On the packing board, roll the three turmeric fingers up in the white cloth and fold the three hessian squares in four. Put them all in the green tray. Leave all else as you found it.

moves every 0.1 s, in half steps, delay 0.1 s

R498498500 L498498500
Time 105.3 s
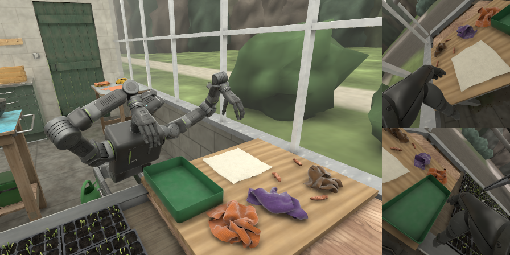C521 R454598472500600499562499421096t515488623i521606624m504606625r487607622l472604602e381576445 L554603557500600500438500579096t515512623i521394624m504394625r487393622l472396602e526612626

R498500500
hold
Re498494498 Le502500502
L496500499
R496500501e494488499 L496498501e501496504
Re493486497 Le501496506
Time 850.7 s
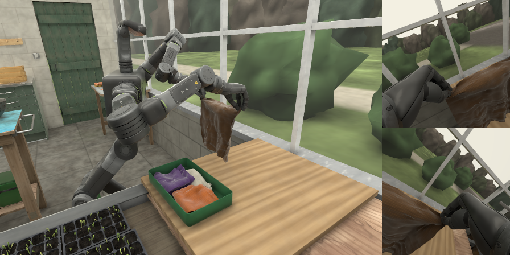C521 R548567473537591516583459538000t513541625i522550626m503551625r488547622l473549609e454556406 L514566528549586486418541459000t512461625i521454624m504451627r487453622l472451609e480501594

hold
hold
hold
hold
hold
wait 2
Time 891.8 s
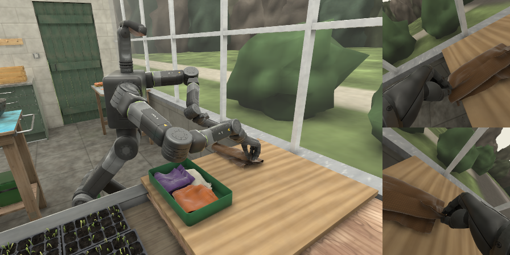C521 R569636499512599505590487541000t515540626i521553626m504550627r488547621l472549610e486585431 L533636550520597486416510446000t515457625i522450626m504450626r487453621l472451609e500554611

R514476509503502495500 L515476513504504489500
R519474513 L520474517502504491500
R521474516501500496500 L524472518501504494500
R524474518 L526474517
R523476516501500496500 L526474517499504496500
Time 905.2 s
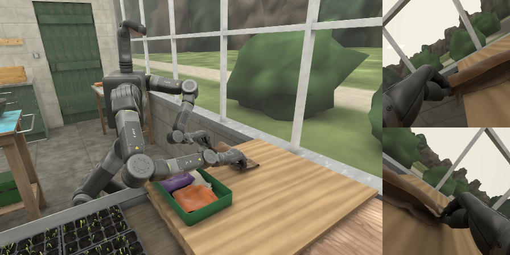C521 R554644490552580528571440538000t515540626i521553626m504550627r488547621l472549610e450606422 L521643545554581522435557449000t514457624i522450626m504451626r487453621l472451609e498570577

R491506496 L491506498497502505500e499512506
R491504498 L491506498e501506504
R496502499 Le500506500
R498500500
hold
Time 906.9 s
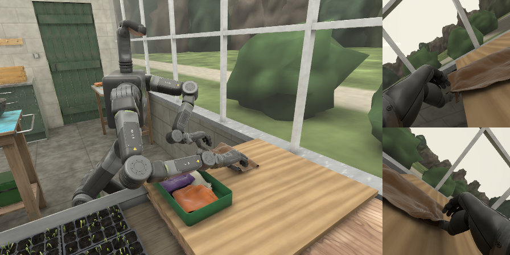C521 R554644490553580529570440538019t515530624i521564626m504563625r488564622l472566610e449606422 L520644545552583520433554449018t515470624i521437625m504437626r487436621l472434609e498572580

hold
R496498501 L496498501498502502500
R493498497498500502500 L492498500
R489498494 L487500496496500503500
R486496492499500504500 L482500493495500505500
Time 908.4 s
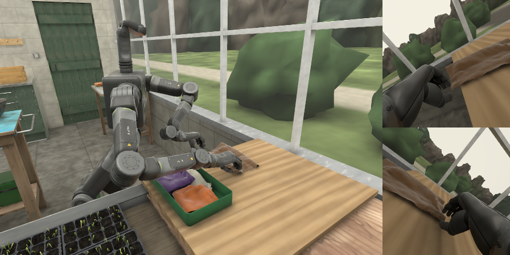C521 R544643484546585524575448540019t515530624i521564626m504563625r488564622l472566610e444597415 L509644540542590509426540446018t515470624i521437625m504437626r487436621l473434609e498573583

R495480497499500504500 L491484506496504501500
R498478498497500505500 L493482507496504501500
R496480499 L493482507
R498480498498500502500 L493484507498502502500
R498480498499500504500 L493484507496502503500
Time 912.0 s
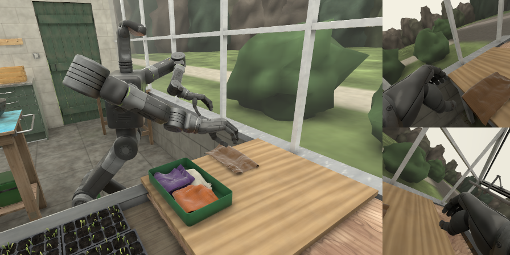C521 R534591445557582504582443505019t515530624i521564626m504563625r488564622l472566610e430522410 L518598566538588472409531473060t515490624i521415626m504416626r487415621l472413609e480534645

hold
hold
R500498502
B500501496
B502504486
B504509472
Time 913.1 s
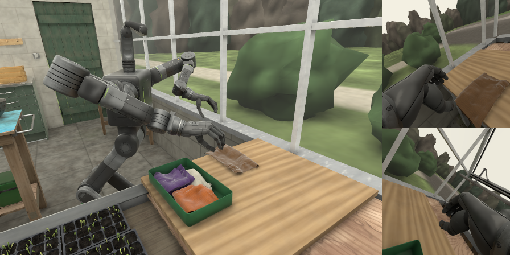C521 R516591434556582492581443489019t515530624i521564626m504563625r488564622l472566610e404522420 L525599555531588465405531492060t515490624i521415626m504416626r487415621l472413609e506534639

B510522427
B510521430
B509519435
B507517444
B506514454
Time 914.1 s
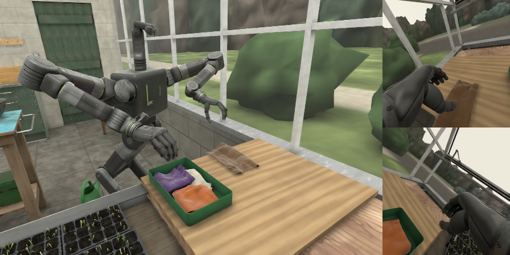C521 R481591421550582473573443461019t515530624i521564626m504563625r488564622l472566610e373523445 L531599532517588457408531525060t515490624i521415626m504416626r487415621l472413609e540534619

hold
hold
L503500506497498507500
L503500506493494516500t500506500i500494500m500494500r500494500l500496499
L503502507490490522500t500512500i500489500m500488500r500488500l500491497
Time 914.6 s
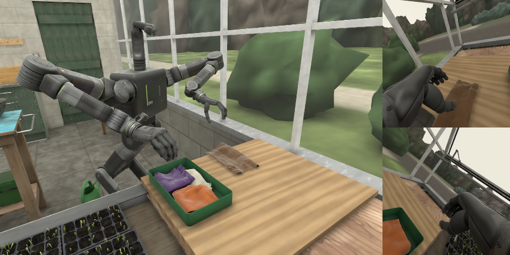C521 R481591421550582473573443462019t515530624i521564626m504563625r488564622l472566610e374523445 L531599532515588456407528524060t515491624i521415626m504415626r487415621l472413609e540535622

L504502509487488529500t500513500i500488500m500488500r500488500l500490497
L506502511486486531500t500508500
L506504511486486531500l500497499
L504504511486486531500
L504504511484486534500
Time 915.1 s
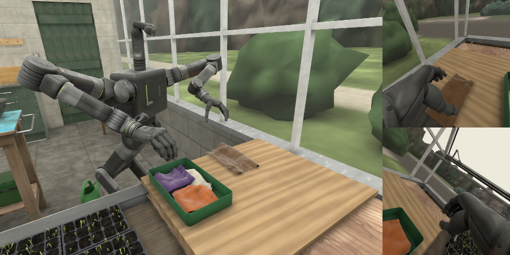C521 R481591421550582473573443462019t515530624i521564626m504563625r488564622l472566610e373523445 L531600534497584445401503510087t515504625i521402626m503402626r487402622l472402606e538539632

L504506511486486531500
L504506511486484531500
L504506509486484531500e492514532
Re502500498 L504506509486484531500e490512531
L504506509485486529500e490512531
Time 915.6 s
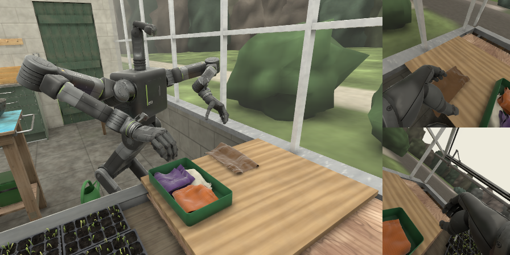C521 R481591421550582473573443462019t515530624i521564626m504563625r488564622l472566610e373522445 L531601536483572433404474497087t515504625i521402626m503402626r487402622l472402605e536544642

L504508511486484531500
L504506511486484531500
L502508510486484531500
L500508510488484531500
L502508510488484531500
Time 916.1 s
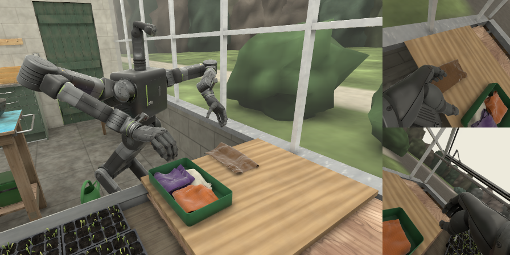C521 R481591421550582473573443462019t515530624i521564626m504563625r488564622l472566610e373522445 L531603538475555421416446489087t515504625i521402626m503402626r487402622l472402605e532549650

L502508508485484529500
L502510508486482531500
L500508508488482531500
L500508508487484529500
L500508510485484529500
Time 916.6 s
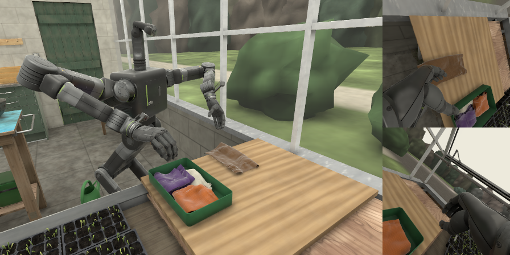C521 R481591421550582473573443462019t515530624i521564626m504563625r488564622l472566610e374523445 L531604539475537411438423485087t515504625i521402626m503402626r487402622l472402605e529553655

L500510510486482531500
L500510508488482531500
L499510506488484531500e491504514
L500510508488484531500
L500508508488482531500
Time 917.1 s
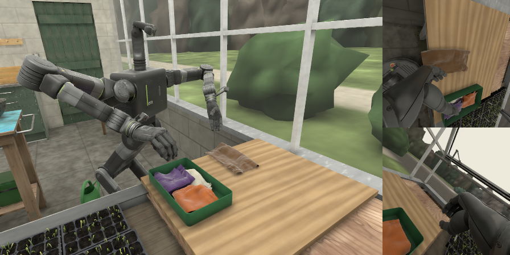C521 R481591421550582473573443462019t515530624i521564626m504563625r488564622l472566610e374523445 L531606541482519403465407488087t515504625i521402626m503402626r487402622l472402605e526556660

L498510509488482531500
L499510506488484531500
L499510506490484531500
L497510507490482531500
L497510507490482531500
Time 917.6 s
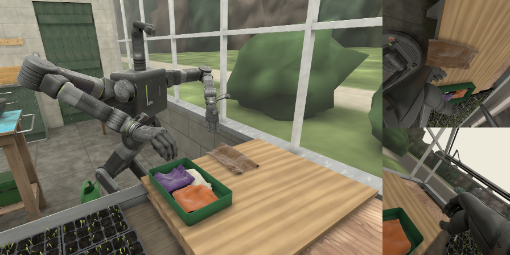C521 R481591421550582473573443462019t515530624i521564626m504563625r488564622l472566610e373523445 L531609543495505400495400496087t515504625i521402626m503402626r487402622l472402605e523559663

L497510507488484531500
L497510507488484531500
L497510507490482533500
L497512507490482533500
L497510507490484531500
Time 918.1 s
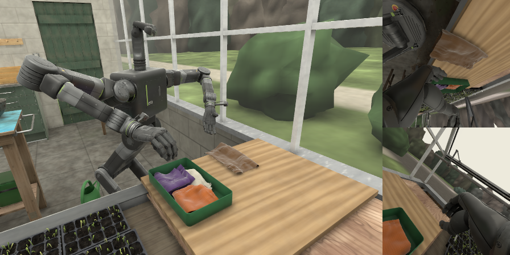C521 R481591421550582473573443462019t515530624i521564626m504563625r488564622l472566610e373522445 L531611545513495401524403508087t515504625i521402626m503402626r487402622l472402605e520562666

L497510505490484531500
L497510505490484533500
L497510507490484533500
L497510507490484533500
L497510505490484533500
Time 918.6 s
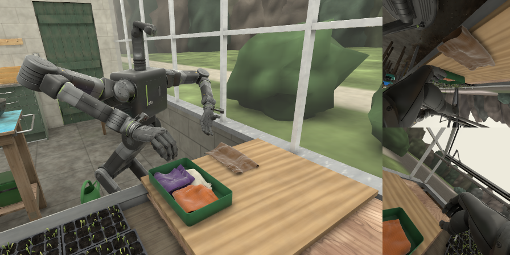C521 R481591421550582473573443462019t515530624i521564626m504563625r488564622l472566610e374523445 L530614547530491405549416523087t515504625i521402626m503402626r487402622l472402605e517566668

L497510505490484533500
L497510505490486533500
L497510505490486533500
L499510506492486532500
L499512506492486534500
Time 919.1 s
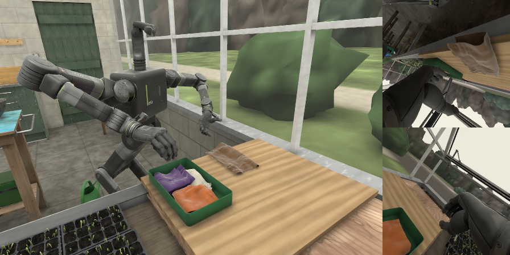C521 R481591421550582473573443462019t515530624i521564626m504563625r488564622l472566610e373523445 L530617548546495411568437539087t515504625i521402626m503402626r487402622l472402605e512575671

L497512505490486534500
L497512505490486533500
L497510505490486533500
L499510504490486534500
L499512506490488534500
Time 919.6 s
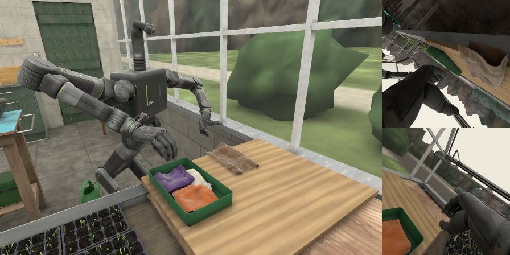C521 R481591421550582473573443462019t515530624i521564626m504563625r488564622l472566610e373523445 L529621550557504418577465553087t515504625i521402626m503402626r487402622l472402605e506582673

L499512506488488533500
L499512504488486533500
L499512504490486533500
L499512504490488534500
L499512506488488533500
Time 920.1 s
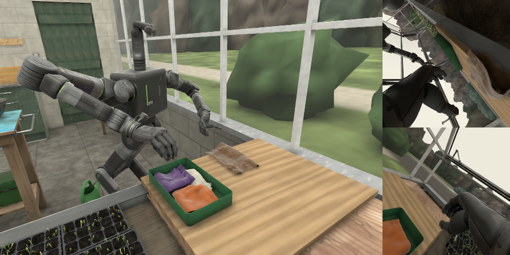C521 R481591421550582473573443462019t515530624i521564626m504563625r488564622l472566610e374523445 L529624552564515425576496564087t515504625i521402626m503402626r487402622l472402605e498589674

L499514506488488533500
L499514506488488533500
L501514506488488533500
L501514506486488533500
L501514504486488533500
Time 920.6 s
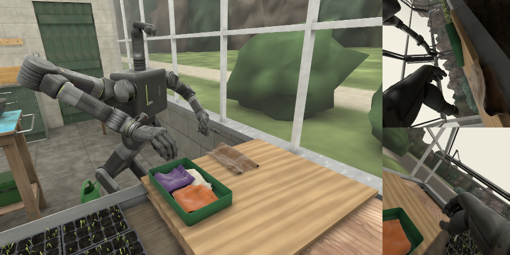C521 R481591421550582473573443462019t515530624i521564626m504563625r488564622l472566610e374523445 L528629554565527429565527571087t515504625i521402626m503402626r487402622l472402605e490596674

L499516504488488533500
L499514506488488533500
L501514506486488533500
L501516506486488533500
L501516506486488533500
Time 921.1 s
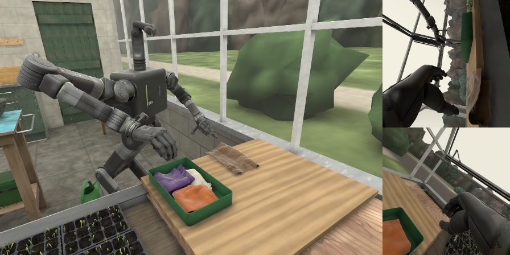C521 R481591421550582473573443462019t515530624i521564626m504563625r488564622l472566610e374523445 L528633555563539432544554572087t515504625i521402626m503402626r487402622l472402605e483602673

L499516506486488531500
L501516506486488531500
L502518508484488532500
L501518506484488532500
L499518506484488532500
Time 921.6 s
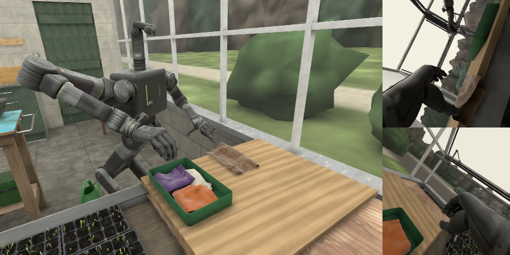C521 R481591421550582473573443462019t515530624i521564626m504563625r488564622l472566610e374523445 L527638557557547433517573566087t515504625i521402626m503402626r487402622l472402605e475607672

L502516508484488532500
L500518508484488532500
L499518506484488532500
L501520506483486530500
L501518506483486528500e478512490
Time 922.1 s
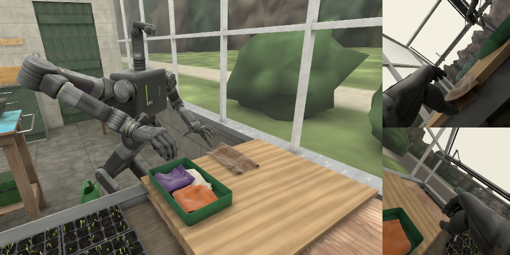C521 R481591421550582473573443462019t515530624i521564626m504563625r488564622l472566610e374523445 L527643559550552431487583554087t515504625i521402626m503402626r487402622l472402605e467611669

L501514506486490521500e487506494
L501510504491494514500e489506496
L500504502496498509500e491504498
hold
L502500500500500500500
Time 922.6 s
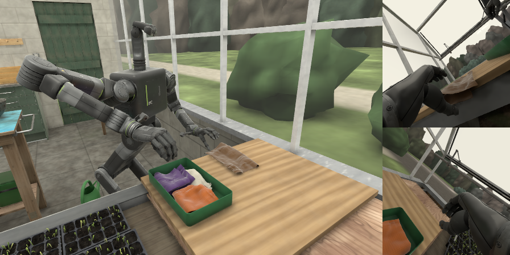C521 R481591421550582473573443462019t515530624i521564626m504563625r488564622l472566610e374523445 L526646560546553429470585544087t515504625i521402626m503402626r487402622l472402605e464613668

hold
hold
L506502499
L507504495
L507506493
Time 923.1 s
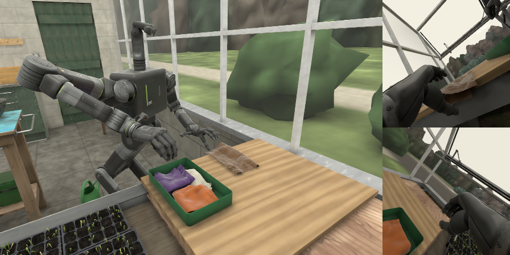C521 R481591421550582473573443462019t515530624i521564626m504563625r488564622l472566610e374523445 L527647560547553429471585544087t515504625i521402626m503402626r487402622l472402605e465613667

L507508495
L509508494
L509506494
L507508495
L507508495
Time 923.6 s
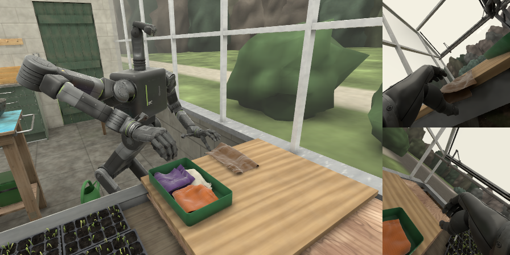C521 R481591421550582473573443462019t515530624i521564626m504563625r488564622l472566610e374523445 L528649558547553429471585544087t515504625i521402626m503402626r487402622l472402605e466615666

L507506493
L507506493
L507508495
L509508494
L509506494
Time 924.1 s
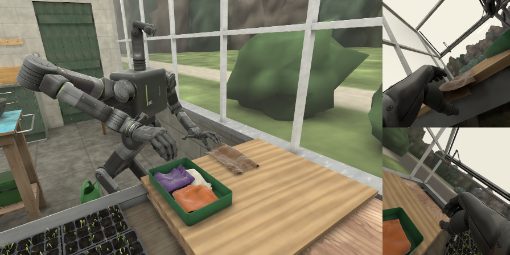C521 R481591421550582473573443462019t515530624i521564626m504563625r488564622l472566610e374523445 L530651556547553429471585544087t515504625i521402626m503402626r487402622l472402605e468617663

L507506495
L507508495
L507508495
L507506493
L509506492
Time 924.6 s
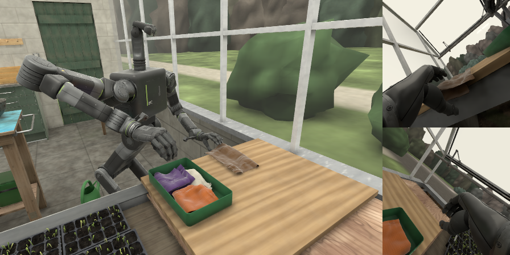C521 R481591421550582473573443462019t515530624i521564626m504563625r488564622l472566610e374523445 L531653554547553429471585544087t515504625i521402626m503402626r487402622l472402605e469619661

L509506492
L509504492
L509504492
L507504493
L507502493
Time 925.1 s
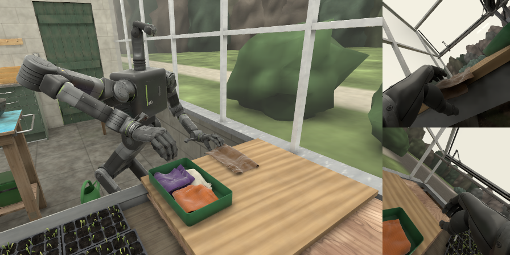C521 R481591421550582473573443462019t515530624i521564626m504563625r488564622l472566610e374523445 L533654552547553429471585544087t515504625i521402626m503402626r487402622l472402605e470620659

L508500490
L508500490
L508500490
L508500490
L509500492
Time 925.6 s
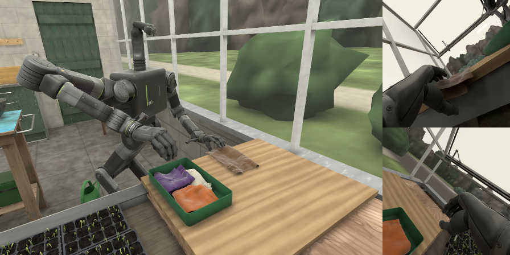C521 R481591421550582473573443462019t515530624i521564626m504563625r488564622l472566610e374523445 L535654549547553429471585544087t515504625i521402626m503402626r487402622l472402605e472622657

L507500493
L506502491
L508502490
L508500490
L508500490
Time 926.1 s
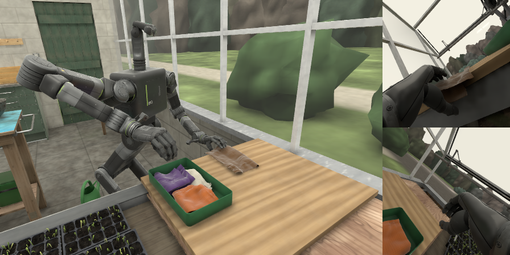C521 R481591421550582473573443462019t515530624i521564626m504563625r488564622l472566610e374523445 L536655547547553429471585544087t515504625i521402626m503402626r487402622l472402605e473623654

L508500490
L509500492
L507500493
L506500491
L508500490
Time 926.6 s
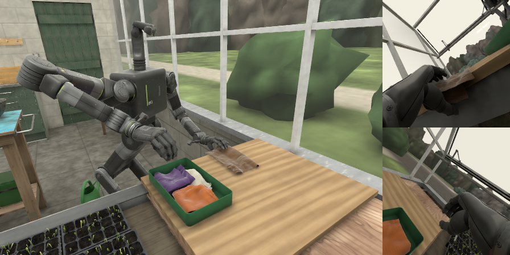C521 R481591421550582473573443462019t515530624i521564626m504563625r488564622l472566610e374522445 L538655544547553429471585544087t515504625i521402626m503402626r487402622l472402605e474625652

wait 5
L502500500
hold
hold
hold
L502498500
L502494500
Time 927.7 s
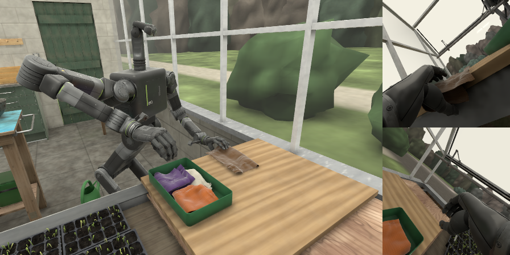C521 R481591421550582473573443462019t515530624i521564626m504563625r488564622l472566610e374523445 L539655543547553429471585544087t515504625i521402626m503402626r487402622l472402605e474625651

L502492502
L502490502502500500500
L502488502
L500488502
L501490504
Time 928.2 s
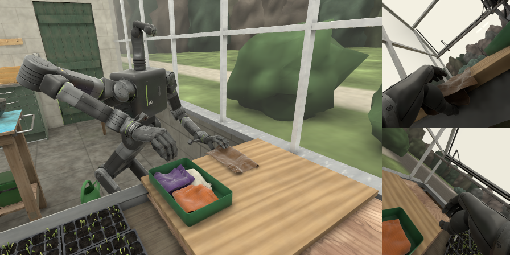C521 R481591421550582473573443462019t515530624i521564626m504563625r488564622l472566610e374523445 L538652543547553430471585545087t515504625i521402626m503402626r487402622l472402605e473625652

L501490504
L499490504
L499490506
L499490506
L501488504
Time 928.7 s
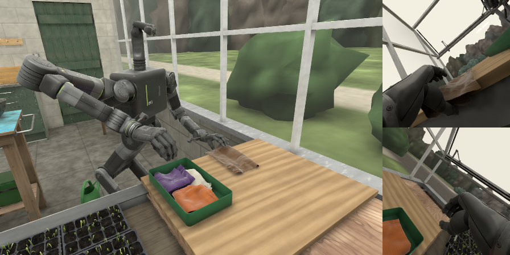C521 R481591421550582473573443462019t515530624i521564626m504563625r488564622l472566610e374523445 L538649544547553430471585545087t515504625i521402626m503402626r487402622l472402605e472624654

L500488502
L502490502
L502490502
L500488502
L500488502
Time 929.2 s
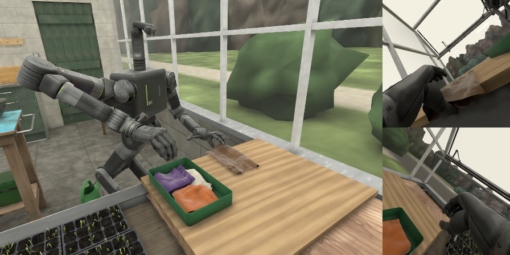C521 R481591421550582473573443462019t515530624i521564626m504563625r488564622l472566610e374523445 L537646545547553430471585545087t515504625i521402626m503402626r487402622l472402605e471623655

L502488502
L502488502
L502490500
L502492500
hold
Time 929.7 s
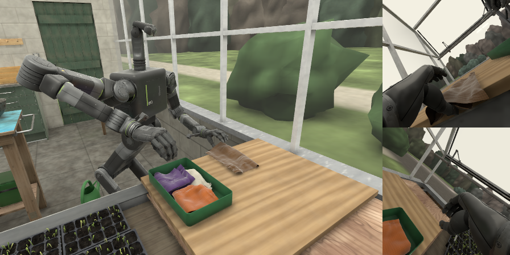C521 R481591421550582473573443462019t515530624i521564626m504563625r488564622l472566610e374523445 L537643545547553430471585545087t515504625i521402626m503402626r487402622l472402605e470623655

hold
hold
L502502502t500496500i500504500m501504500r500505500l500504502
L501502504
L501504504t500496500i500504500m500504500r500505500l500504502
L500504502t500496500i500504500m500505500r500505500l500504502
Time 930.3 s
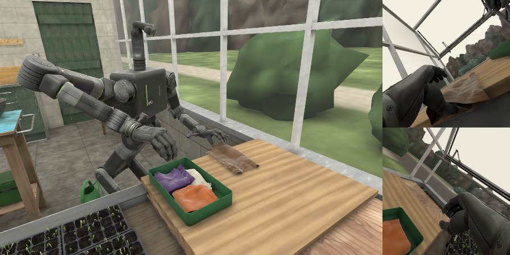C521 R481591421550582473573443462019t515530624i521564626m504563625r488564622l472566610e374523445 L537644545547553430471585545079t515500625i521406626m504406626r487407622l472406607e470623656

L500504502t500496500i500504500m500505500r500505500l500504502
L501504504t500496500i500504500m500505500r500505500l500504501
L501504504t500497500i500504500m500505500r500505500l500504501
L500504502t500497500i500504500m500505500r500505500l500503500
L500504502t500497500i500504500m500505500r500505500l499500499
